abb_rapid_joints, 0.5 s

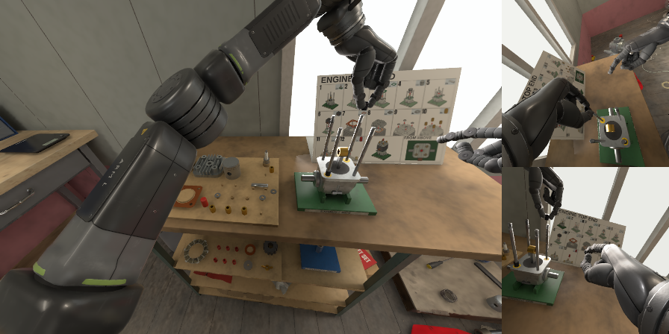R joints -18 116 39 122 -103 25 -111, 528 -193 180, 29 49 -82, 92 9 38, 0, tips 33 78 94, 29 110 121, 5 40 64, -10 38 59, -22 37 55. L joints 122 7 -75 44 110 -83 -6, 604 -28 265, -17 -12 -98, -60 80 0, 0, tips 15 -36 124, 16 -58 125, 7 -45 63, -10 -43 56, -22 -42 51. Torso joints 169. Base. Head 25 30. Camera 170 36 408, 68 37 -64, 41 -91 -8
T_ROB_R: MoveAbsJ [-18.3,116.5,39.4,121.7,-103.3,25.1,-111.2], vmax, fine, tool0;
T_ROB_R: g_MoveTo 0.0;
T_ROB_R: Set_thumb [32.6,77.8,94.4];
T_ROB_R: Set_index [29.2,109.7,121.1];
T_ROB_R: Set_middle [5.3,39.8,64.4];
T_ROB_R: Set_ring [-9.8,38.0,58.9];
T_ROB_R: Set_little [-22.0,37.0,55.0];
T_ROB_L: MoveAbsJ [122.1,7.5,-74.6,43.8,110.1,-83.1,-6.1], vmax, fine, tool0;
T_ROB_L: g_MoveTo 0.0;
T_ROB_L: Set_thumb [15.3,-36.4,123.9];
T_ROB_L: Set_index [15.9,-57.9,124.9];
T_ROB_L: Set_middle [6.7,-44.8,63.1];
T_ROB_L: Set_ring [-10.4,-43.3,55.6];
T_ROB_L: Set_little [-21.9,-41.7,50.7];
Set_torso [168.8];
Set_base [0.0,0.0,0.0];
Set_head [25.0,30.1];

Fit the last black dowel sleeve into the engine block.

T_ROB_R: Set_thumb [32.5,78.4,94.1];
T_ROB_R: Set_index [29.2,109.5,121.2];
T_ROB_R: Set_middle [5.4,39.8,64.3];
T_ROB_R: Set_ring [-9.9,37.3,58.8];
T_ROB_R: Set_little [-21.5,37.2,55.2];
T_ROB_L: MoveAbsJ [120.6,8.2,-74.7,46.1,109.4,-81.6,-5.4], vmax, fine, tool0;
T_ROB_L: g_MoveTo 0.2;
T_ROB_L: Set_thumb [16.8,-46.6,120.7];
T_ROB_L: Set_index [17.2,-48.8,121.9];
T_ROB_L: Set_middle [6.6,-44.9,63.0];
T_ROB_L: Set_ring [-10.6,-43.7,55.3];
T_ROB_L: Set_little [-21.4,-41.6,50.7];
Set_base [0.0,0.3,0.0];
